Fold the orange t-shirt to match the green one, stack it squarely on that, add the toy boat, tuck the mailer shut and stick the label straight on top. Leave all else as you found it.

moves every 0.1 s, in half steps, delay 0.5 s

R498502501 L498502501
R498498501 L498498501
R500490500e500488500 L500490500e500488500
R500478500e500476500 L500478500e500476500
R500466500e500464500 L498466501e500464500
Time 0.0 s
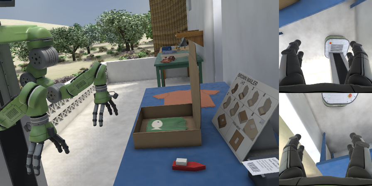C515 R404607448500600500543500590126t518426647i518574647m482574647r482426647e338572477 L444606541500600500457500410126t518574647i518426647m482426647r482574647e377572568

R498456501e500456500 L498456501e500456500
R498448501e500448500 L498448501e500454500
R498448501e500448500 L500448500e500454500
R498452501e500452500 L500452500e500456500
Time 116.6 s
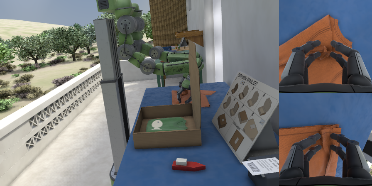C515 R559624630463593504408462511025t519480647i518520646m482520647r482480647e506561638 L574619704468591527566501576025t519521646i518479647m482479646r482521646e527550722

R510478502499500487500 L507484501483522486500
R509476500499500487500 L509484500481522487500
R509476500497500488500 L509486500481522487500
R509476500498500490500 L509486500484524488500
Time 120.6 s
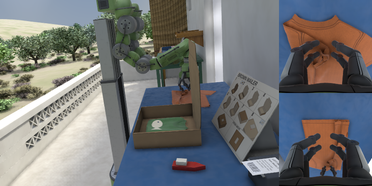C515 R571598630500600500401500511025t519480647i518520646m482520647r482480647e499559640 L577626708500600500599500489031t519523646i518476647m482476647r482524646e505565735

Li500505500m500505500
Lt500495500i500505500m500505500r500495500
Li500505500m500505500r500495500
Lt500495500i500505500m500505500r500495500
Lt500495500i500506500m500505500r500495500
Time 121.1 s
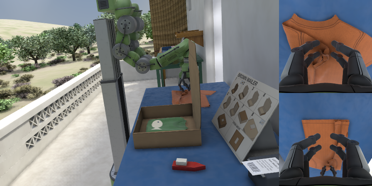C515 R571598630500600500401500511025t519480647i518520646m482520647r482480647e499559640 L577626707500600499599500489027t519521646i518478647m482478647r482522646e505566735

Lt500495500i500506500m500505500r500495500
Lt500495500i500506500m500505500r500495500
Lt500495500i500506500m500505500r500495500
Lt500495500i500506500m500505500r500495500
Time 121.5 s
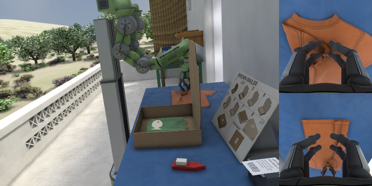C515 R571598630500600500401500511025t519480647i518520646m482520647r482480647e499559640 L577626707500600500599500489015t519515646i518484647m482484647r482516647e505566735

Lt500495500i500506500m500505500r500495500
Lt500495500i500506499m500506500r500495500
Lt500494500i500507499m500507500r500494500
Lt500494499m500508499r500492499
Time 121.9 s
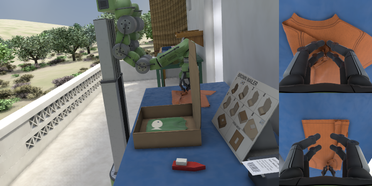C515 R571598630500600500401500511025t519480647i518520646m482520647r482480647e499559640 L577626707500600500599500489002t519509646i518491647m482489647r482511647e505566735

Lt500496498i500506497m500506497r500494497
Lt500488494i500518491m500518491r500483491
Lt500479488i500531482m500531482r500470482
Lt500471481i500541470m500542470r500458471
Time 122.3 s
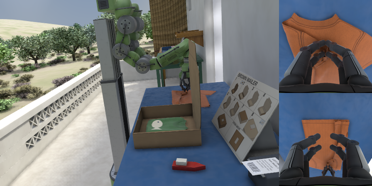C515 R571598630500600500401500511025t519480647i518520646m482520647r482480647e499559640 L577626707500600500599500489000t519506648i518493648m482492648r482509648e505566735

Lt500470480i500543468m500543468r500457469
hold
L502500499501500502500r500457469
L504498498502500504500
L509496496501500506500
L511496495500500511500
L513494494501500513500
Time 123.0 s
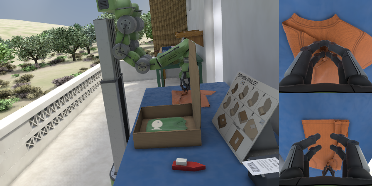C515 R571598630500600500401500511025t519480647i518520646m482520647r482480647e499559640 L577626707500600500599500489000t519503647i518494648m482493648r482508648e505566735

L514494496501500513500
L514496496501502513500
L513498494500500511500
L513502494501500508500
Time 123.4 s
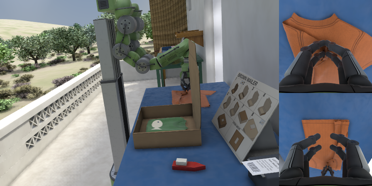C515 R571598630500600500401500511025t519480647i518520646m482520647r482480647e499559640 L578625707496600500599504489000t519503647i518494648m482493648r482508648e508565734

L513506494501500508500
L513508494501500508500
L514508496501500508500
L514510496500500509500
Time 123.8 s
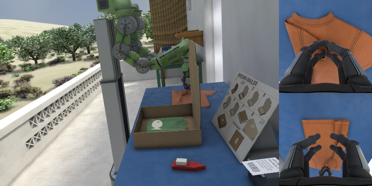C515 R571598630500600500401500511025t519480647i518520646m482520647r482480647e499559640 L581624705487599501598513489000t519503647i518494648m482493648r482508648e516562731

L513508494499500507500
L511506495501500506500
R498500501 L507504497
L504504498501500502500
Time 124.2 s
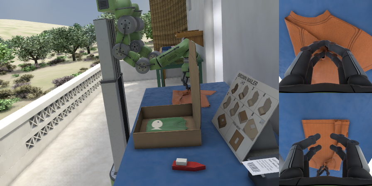C515 R571598630500600500401500511025t519480647i518520646m482520647r482480647e499559640 L584625704481598502597520489000t519503647i518494648m482493648r482508648e523560729

hold
hold
hold
hold
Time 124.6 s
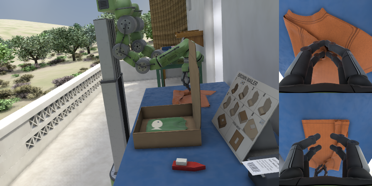C515 R572598630500600500401500511025t519480647i518520646m482520647r482480647e499559640 L587626703475597502596525489000t519503647i518494648m482493648r482508648e530557727

hold
hold
hold
hold
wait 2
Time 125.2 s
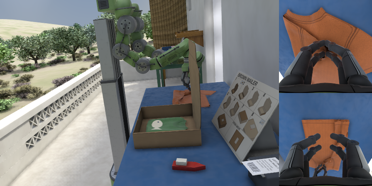C515 R572598630500600500401500511025t519480647i518520646m482520647r482480647e499559640 L587626703475597503596526490000t519503647i518494648m482493648r482508648e531557726

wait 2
L492494501
L482484504499500498500
L471474504500500496500
L465468505499500494500
L463464505499500494500
L464464507499500494500
L465466505499500494500
L465466505500500496500
L463466505499500494500
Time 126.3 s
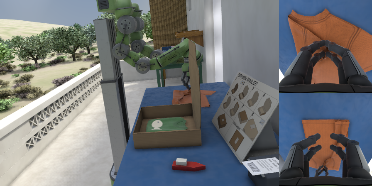C515 R572598630500600500401500511025t519480647i518520646m482520647r482480647e499559640 L584623704476597503597524489000t519503647i518494648m482493648r482508648e527557728

L461468506498500490500
L459468505497500488500
L459468505499500487500
L461468506500500489500
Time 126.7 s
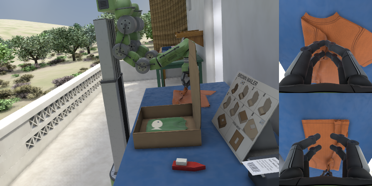C515 R571598630500600500401500511025t519480647i518520646m482520647r482480647e499559640 L577615705482598502598518489000t519503647i518494648m482493648r482508648e516557731

L461468506500500489500
L459470505499500487500
L459474505500500485500r500457469
L457474506499500483500
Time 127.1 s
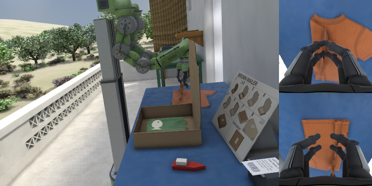C515 R572598630500600500401500511025t519480647i518520646m482520647r482480647e499559640 L569608706489599501599511489000t519503647i518494648m482493648r482508648e505557735

L457476506499500483500
L463482505498500486500e456506528
L473488503498500490500
L486494502
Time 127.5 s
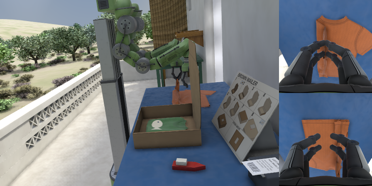C515 R572598630500600500401500511025t519480647i518520646m482520647r482480647e499559640 L561600707499600500599501489000t519503647i518494648m482493648r482508648e494556739

hold
hold
R500502500
hold
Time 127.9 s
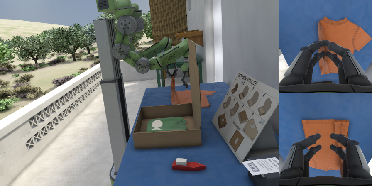C515 R571598630500600500401500511025t519480647i518520646m482520647r482480647e499559640 L553595708512599499599488490000t519503647i518494648m482493648r482508648e482556746

hold
hold
hold
hold
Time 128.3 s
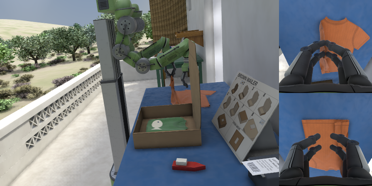C515 R571598630500600500401500511025t519480647i518520646m482520647r482480647e499560640 L551594709514599498599486490000t519503647i518494648m482493648r482508648e480557747

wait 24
L494508501
L489516500501500502500
L483526501501502506500
L483530501502502510500
L502528499502500514500
L523522497501500517500
L535518495500500520500
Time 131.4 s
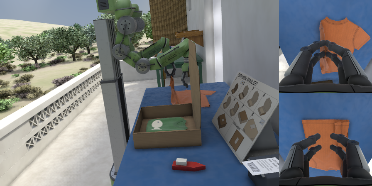C515 R572598630500600500401500511025t519480647i518520646m482520647r482480647e499560640 L551595709513599498599487490000t519503647i518494648m482493648r482508648e480557747

L538518496503500521500
L536518497502500519500
L533520496502500514500
L531524497500500511500
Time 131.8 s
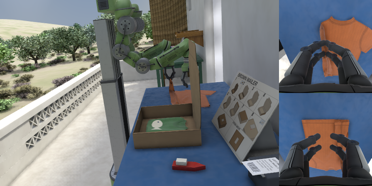C515 R571598630500600500401500511025t519480647i518520646m482520647r482480647e499560640 L550600709505600499599495489000t519503647i518494648m482493648r482508648e481557747

L529528496500500511500
L529528496502500510500
L529528496502500510500
L530528498500500509500
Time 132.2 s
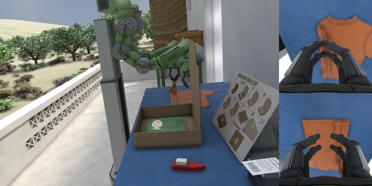C515 R572598630500600500401500511025t519480647i518520646m482520647r482480647e499560640 L556604708491600501599509489000t519503647i518494648m482493648r482508648e493556740

L530526498500500509500
L529528496501500508500
L527528497501500508500
L527530497501500508500
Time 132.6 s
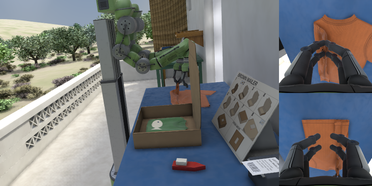C515 R572598630500600500401500511025t519480647i518520646m482520647r482480647e499560640 L563610707481598502598519489000t519503647i518494648m482493648r482508648e503556735

L527530497501500506500
L526530495501500506500
L524528496501500506500
L526528495501500506500
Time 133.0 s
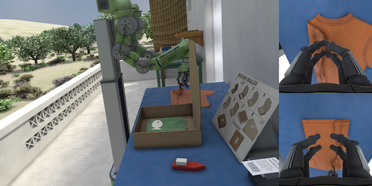C515 R572598630500600500401500511025t519480647i518520646m482520647r482480647e499560640 L570615706474597503596526489000t519503647i518494648m482493648r482508648e513556732

L525530498501500506500
L522524499500500504500
L514518498499500503500
L506508499
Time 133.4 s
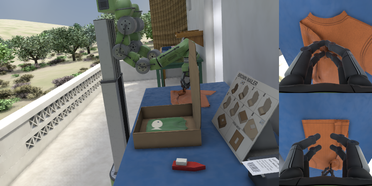C515 R572598630500600500401500511025t519480647i518520646m482520647r482480647e499560640 L575621705469595504594532489000t519503647i518494648m482493648r482508648e522556729

hold
hold
hold
hold
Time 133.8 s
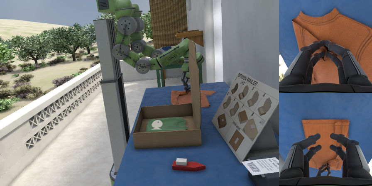C515 R572598630500600500401500511025t519480647i518520646m482520647r482480647e499560640 L580627704463593504592537489000t519503647i518494648m482493648r482508648e531556727

hold
hold
hold
hold
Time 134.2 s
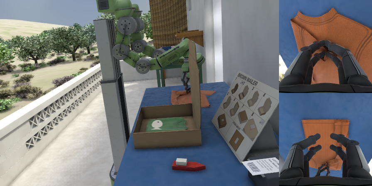C515 R572598630500600500401500511025t519480647i518520646m482520647r482480647e499560640 L581627704463593504592537489000t519503647i518494648m482493648r482508648e532556726

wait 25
L500502500
L501504497500500496500
L501504497500500489500
L503504497499500483500
L505506496497498479500
L505506496498498481500
L503506497499500487500
hold
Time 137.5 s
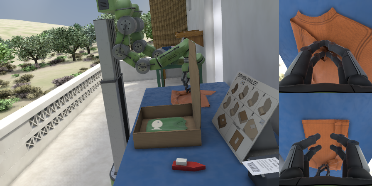C515 R572598630500600500401500511025t519480647i518520646m482520647r482480647e499560640 L581627704464593504593536489000t519503647i518494648m482493648r482508648e532556726

L500502500499500498500
L500502500499500498500
hold
hold
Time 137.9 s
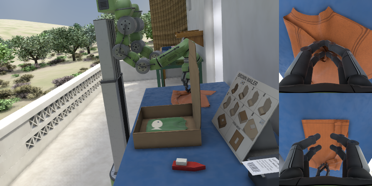C515 R572598630500600500401500511025t519480647i518520646m482520647r482480647e499560640 L583628703476597502597524490000t519503647i518494648m482493648r482508648e526560728

Li500542469
Lt499477485i500536475m500537475r500463476
Lt499494494i500515489m500516489r500484489
Lt500511499i500493497m500494497r500505497
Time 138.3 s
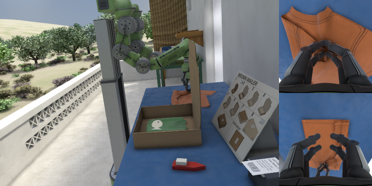C515 R572598630500600500401500511025t519480647i518520646m482520647r482480647e499560640 L583628703479598502597521489000t519503647i518494648m482493648r482508648e524560728

Lt500515500i500487499m500488498r500511499
Li500487501m500487500r500513500
Lr500509501
Lm500497500
Lr500500501
Lm500501500
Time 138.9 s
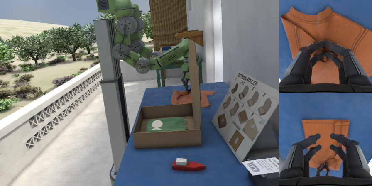C515 R572598630500600500401500511025t519480647i518520646m482520647r482480647e499560640 L583629703479598502597521489000t518506645i518494646m482492646r482508646e524560728

Lr500499500
hold
hold
hold
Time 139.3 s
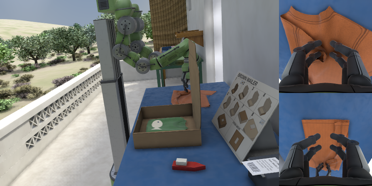C515 R572598630500600500401500511025t519480647i518520646m482520647r482480647e499560640 L583629703479598502597521489021t518519647i518482647m482480646r482520646e524560728

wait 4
L498490501501500497500
L498478501499500494500
L500466500498500490500
L502456499499500487500
L508454499499504487500
L516456497499508487500
L524460496498512490500
L528462494498514490500
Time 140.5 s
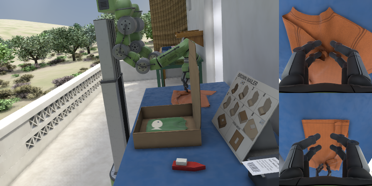C515 R572598630500600500401500511025t519480647i518520646m482520647r482480647e499560640 L583626703481598502598519489021t518519647i518482647m482481646r482519646e523560729

L530464493499514492500
L530464493499514492500
L524470496499512492500
L517478499499510494500
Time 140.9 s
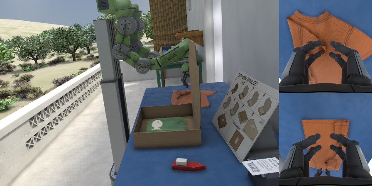C515 R572598630500600500401500511025t519480647i518520646m482520647r482480647e499560640 L585617702491600501599509486022t518519647i518481647m482481646r482519646e520559729

L506490499
L500498500
hold
hold
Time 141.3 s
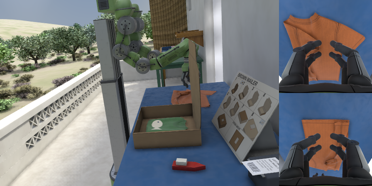C515 R572598630500600500401500511025t519480647i518520646m482520647r482480647e499560640 L592609701497600500597503476022t518519647i518481647m482481646r482519646e523557728

R506508499 L508506499500504500500t500502500i500498500m500498500r500502500
R516514497e511496500 L519510494500508500500
R528522494e521496497 L533514490499512498500i500498500e513494494
R536528493 L540520487499516498500
R538532492 L544522487500518500500
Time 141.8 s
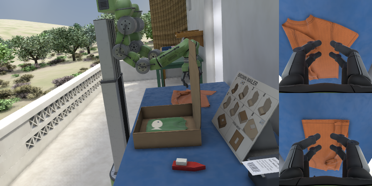C515 R572598630500600500401500511025t519480647i518520646m482520647r482480647e499560640 L595606701500600500596500472022t518519647i518481647m482481646r482519646e524556728

R538532492 L546518486500518500500
R538532492 L544520487499518498500
R538530492 L543520488499518498500
R538528492 L543520488499518498500
